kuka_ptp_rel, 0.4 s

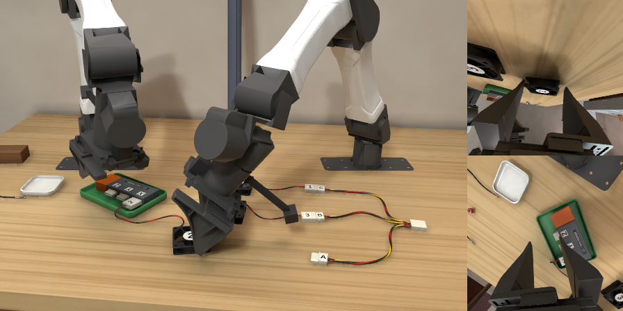R joints 24 5 116 74 98 -16, 240 -257 874, -17 -22 -96, -67 74 -5, 51. L joints 41 31 93 32 60 -47, 376 -46 818, -5 -62 -79, 100 -7 -1, 73. Camera 1000 4 1240, -91 -1 -41, -1 100 0

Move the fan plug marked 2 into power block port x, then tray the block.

R: PTP_REL {A1 -1.81, A2 -0.04, A3 -0.56, A4 -0.54, A5 -0.12, A6 0.29}
L: PTP_REL {A1 -0.28, A2 -0.55, A3 -0.68, A4 2.42, A5 0.10, A6 -0.42}
L: GRIP(72.7)
